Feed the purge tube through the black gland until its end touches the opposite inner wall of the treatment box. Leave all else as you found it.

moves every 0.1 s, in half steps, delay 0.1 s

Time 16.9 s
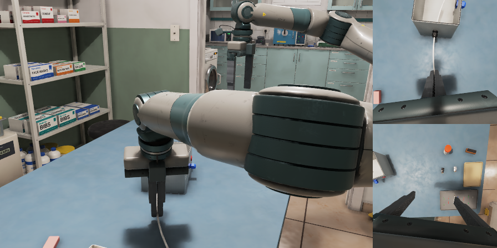C518 R548561538500600500555500584128e632505547 L485605413497597523599500514002e532526325

L502494508500502500500
L500492522498508499500
L499490542497514501500
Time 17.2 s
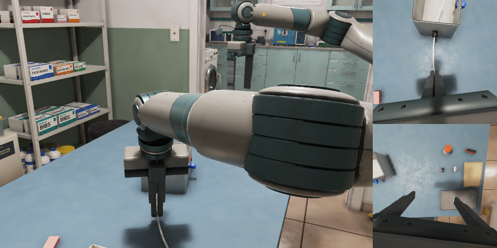C518 R548561538500600500555500584128e632505547 L485605413497597523599500514002e532526326

L497490560497522501500
L498488573497524501500
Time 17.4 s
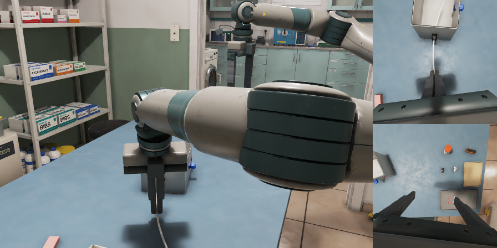C518 R548561538500600500555500584128e632505547 L485605416498597522599500510002e530525329

L499488574497526501500
L501488568499524502500
